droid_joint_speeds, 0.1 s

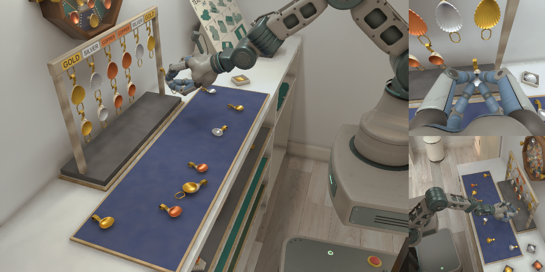R joints 110 -111 42 96 9 -20 147, 654 -194 138, 88 -13 -46, -44 -59 -67, 16, tips 0 -18 157, 18 0 157, 0 17 157, -18 0 157. Torso joints 510. Base. Camera 287 772 631, 22 -79 -57, -97 -26 -2

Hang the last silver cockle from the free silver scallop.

[0.17, -0.36, 0.96, -0.57, 0.46, -1.53, 0.56, 0.99, 0.000, 0.000, 0.000, 0.000, 0.000, 0.000, 0.000, 0.000, 0.000, 0.000, 0.000, 0.000, 0.008, 0.000, 0.000, 0.00]
